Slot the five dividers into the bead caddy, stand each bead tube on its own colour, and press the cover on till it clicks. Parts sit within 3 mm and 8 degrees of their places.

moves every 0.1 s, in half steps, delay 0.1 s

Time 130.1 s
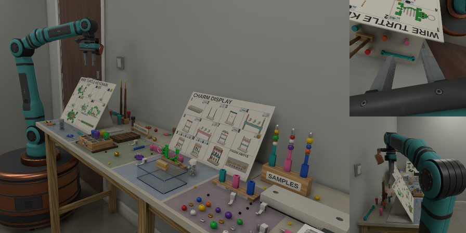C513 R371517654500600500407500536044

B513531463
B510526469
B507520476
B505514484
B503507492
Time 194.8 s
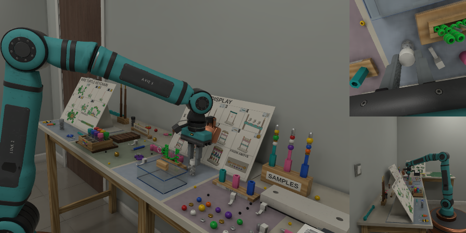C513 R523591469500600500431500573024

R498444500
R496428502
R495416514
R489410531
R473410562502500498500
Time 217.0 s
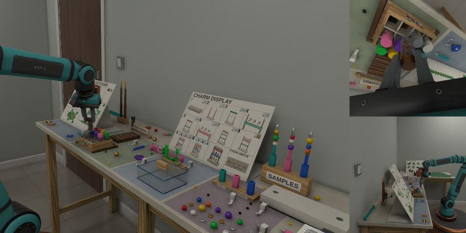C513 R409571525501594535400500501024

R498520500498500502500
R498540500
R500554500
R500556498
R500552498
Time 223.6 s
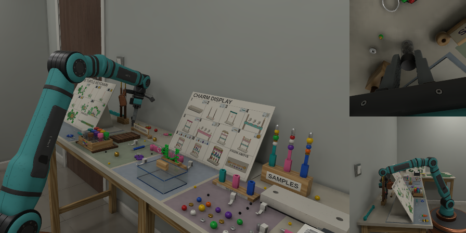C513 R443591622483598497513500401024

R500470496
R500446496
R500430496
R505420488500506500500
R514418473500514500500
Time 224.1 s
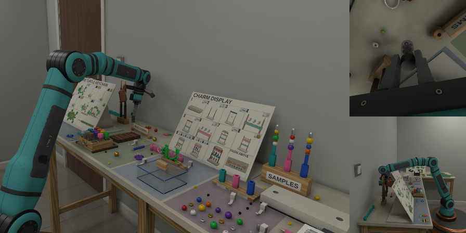C513 R444582622483598498512500401024

R533424443500528502500
R548432410500542504500
R552444382500556504500
R545452365500562504500
R522462355500566502500
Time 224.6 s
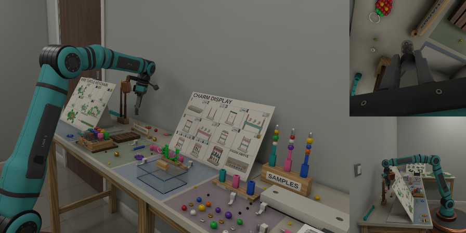C513 R452569605481598503482500402024

R500470350500566500500
R472478349500568498500
R454484352498568498500
R438488356498566498500
R429492362498566498500
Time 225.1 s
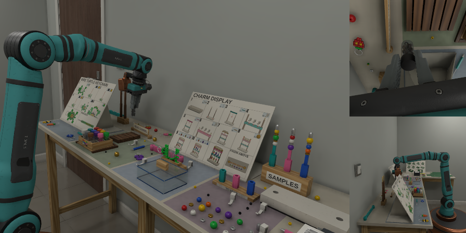C513 R447565575484598512439500421024

R425494363498564498500
R421496363498566498500
R419500365498564498500
R417504365498564500500
R419510367500564500500
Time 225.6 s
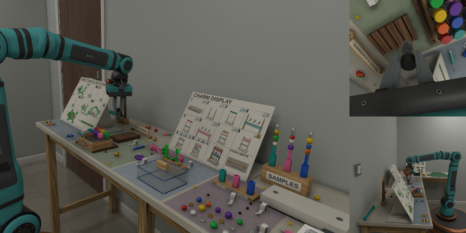C513 R431564547493598516410500457024

R419518369500562500500
R426524379500558500500
R435528392498550500500
R450526420498538500500
R466520445498526500500
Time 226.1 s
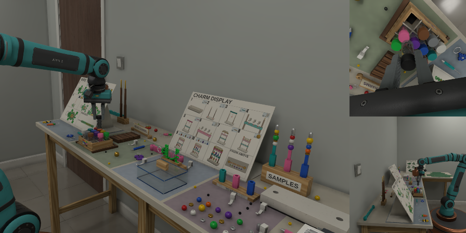C513 R417569523499598518400500495024

R480512470500514500500
hold
hold
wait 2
R500508500
R500520500
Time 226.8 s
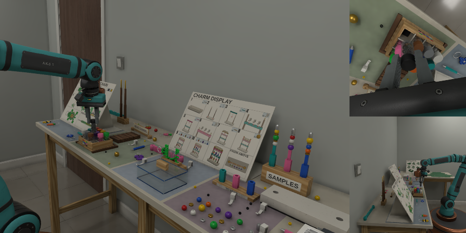C513 R415571520500598517400500501024

R500540500
R498552498
R498556498
R498550498
R498546500
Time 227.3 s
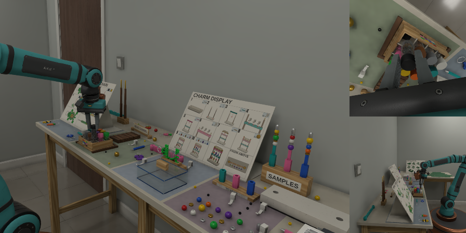C513 R415580520500598517400500501024

R498542500
R498538498
R500530498
R500518498
hold
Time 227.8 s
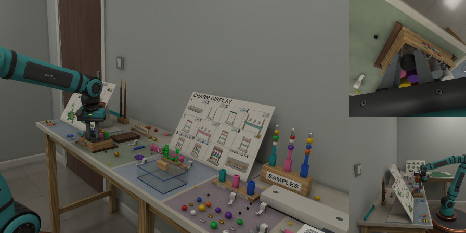C513 R415588520500598517400500501024

hold
R498498498
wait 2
R498498500500500500510
R498498500500500500507
hold
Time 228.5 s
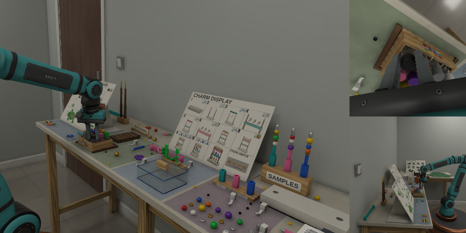C513 R415589520500598518400500501034

hold
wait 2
R500486498
R500470498
R504446494
R511432489498498500500
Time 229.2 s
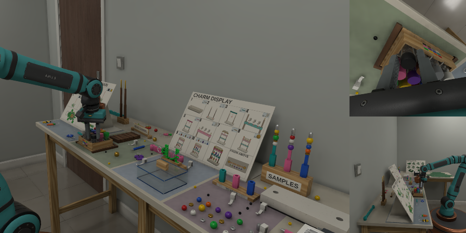C513 R415587520500598518400500501031

R533430469496490500500
R558438449494482500500
R586454427494476500500
R603468414492472499505
R614482405490468497500
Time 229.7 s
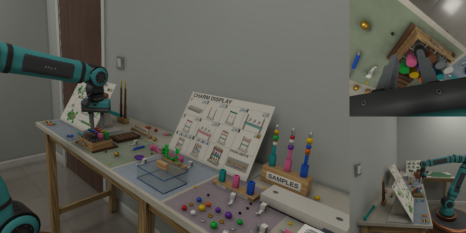C513 R425574511498599515400500491031

R621492400490466497500
R623500396490464497500
R625502394490464497500
R625506394490464495500
R625508394490464495500
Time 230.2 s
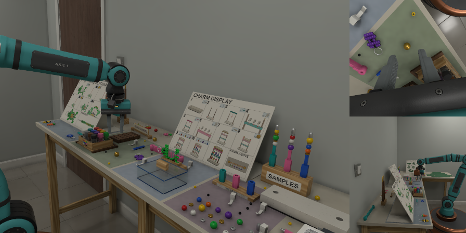C513 R449573491496600509405500467036

R625510394492466495500
R625512394492466495500
R625514394492466495500
R623516396493464493500
R617518401493466493500
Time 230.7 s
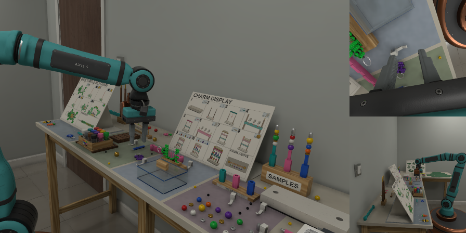C513 R475575470497600504416500445036

R604518410492470495500
R580516432494478496500
R554512452494484498500
R528506474
R511502487
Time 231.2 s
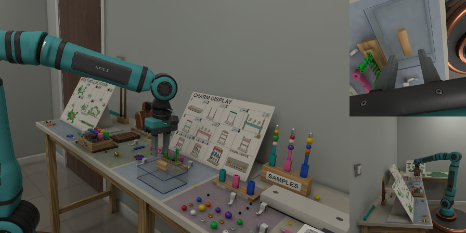C513 R493579455499600501427500431036

hold
R500500500500500498500
R498498500
hold
R498502500
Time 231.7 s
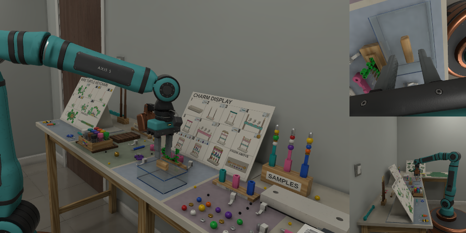C513 R494579454500600500428500431036

R500514500
R500530500
R500544500
R498548500
R498542500
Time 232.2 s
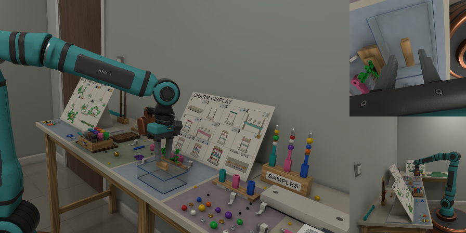C513 R494584454500600500428500431036

R496530500
hold
hold
hold
R498498500500500500464
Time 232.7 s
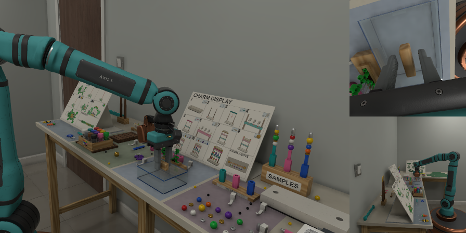C513 R494590454500600500428500431036

hold
hold
hold
hold
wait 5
R496484500
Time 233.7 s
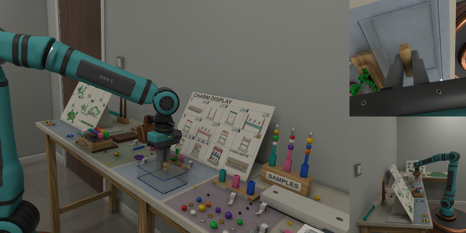C513 R494590454500600500428500431015

R496470500
R496446500
R496430502
R488418505
R471418510
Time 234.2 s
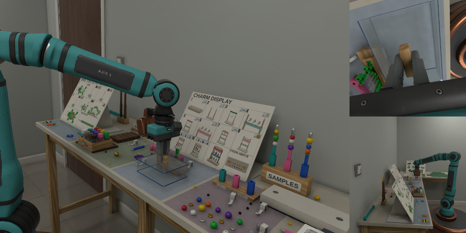C513 R494580454500600500428500431015

R440424527498498500500
R410432547
R392444573
R386454591
R387466603502498502500
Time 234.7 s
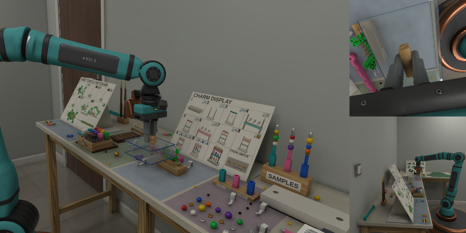C513 R478567465501600499429500430015

R389472609
R388478613
R390480615
R390484615
R390486615504502500500
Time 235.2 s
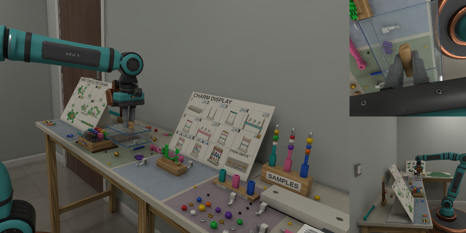C513 R455562488500600499429499429015

R390488615
R390492617
R392496617
R392502617
R392512617
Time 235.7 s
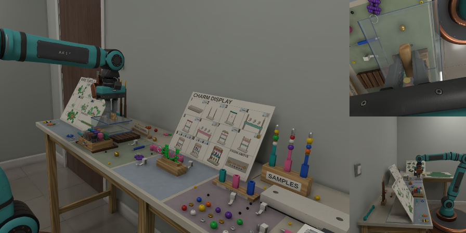C513 R433561511501600500428500430015

R394522614502500502500
R403534604
R416540591
R436536567
R456526545
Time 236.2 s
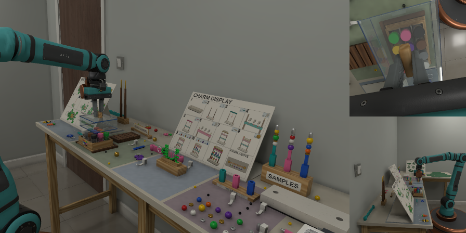C513 R415567532500600500428500430015

R476514524
R489506511
R496500504500500500500
hold
hold
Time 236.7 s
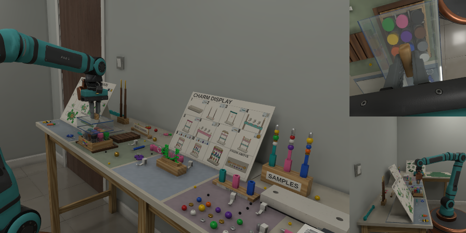C513 R412569535500600500428500430015

hold
hold
R500498498
hold
R500498496
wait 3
R500508498
R500522498
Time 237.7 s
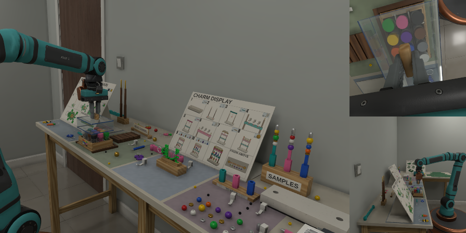C513 R412570535500600500428500430015

R500540498
R498550498
R498548500
R498540498
R498532498
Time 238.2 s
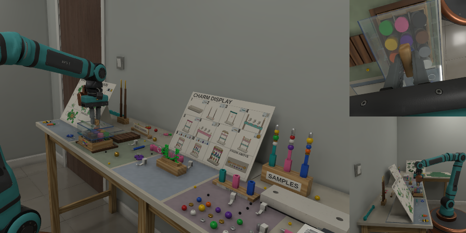C513 R412578535500600500428500430015

R498524498
R498516498
R500506500
hold
hold
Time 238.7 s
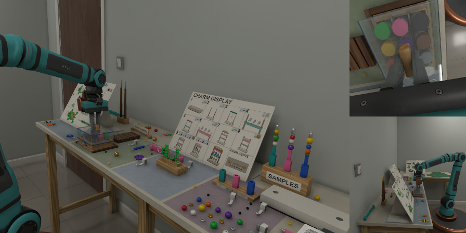C513 R412582535500600500428500430015

hold
R498504498
R498510498
R498514498
R500516498
R500518500
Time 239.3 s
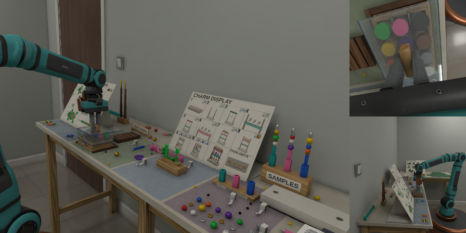C513 R412583534500600500428500430015

R500518500
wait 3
R498508500
R498498500
R498494500
R498490500
hold
R498490498
hold
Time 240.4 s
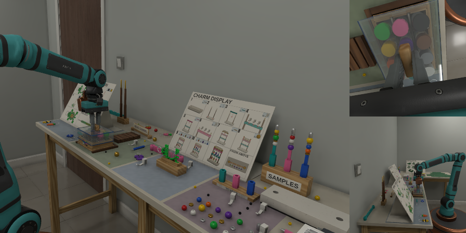C513 R412582535500600500428500430015

hold
hold
R500498498
R500502498
hold
R500502498500500500525
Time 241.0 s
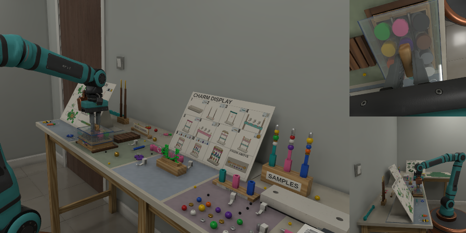C513 R412583535500600500428500430015

hold
hold
R498498500
hold
hold
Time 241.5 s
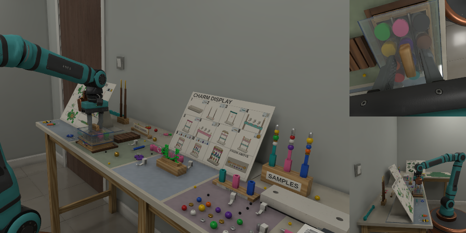C513 R412583535500600500428500430040

hold
R500488498
R500474498
R498452498
R496432496
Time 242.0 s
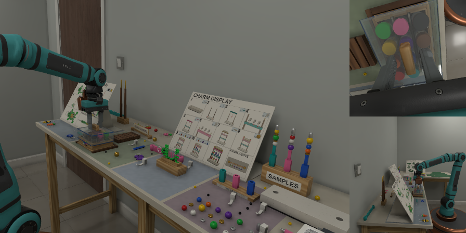C513 R412580535500600500428500430040

R493410485
R488394473
R476392446
R466404425500500500530
R461424410
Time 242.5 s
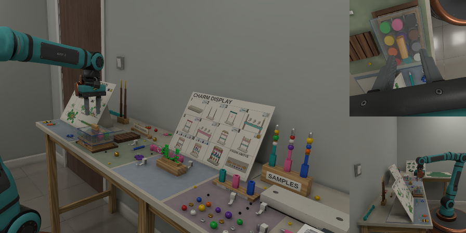C513 R409560528500600500428500430055

R461448412
R468468429
R476482450
R486490471
hold
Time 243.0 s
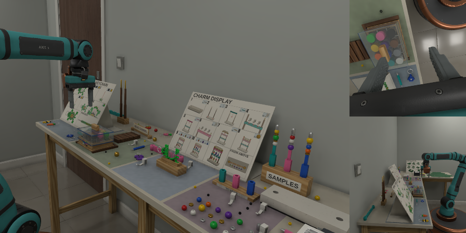C513 R403553514500600500428500430070

hold
hold
hold
hold
hold
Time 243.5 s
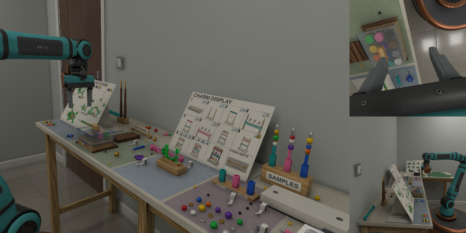C513 R403553514500600500428500430070

hold
hold
hold
hold
hold
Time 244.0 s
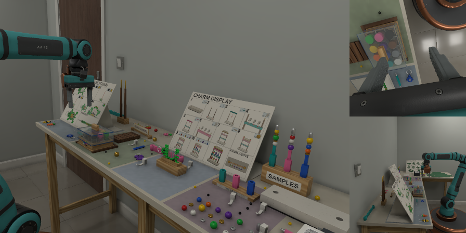C513 R403553514500600500428500430070

done
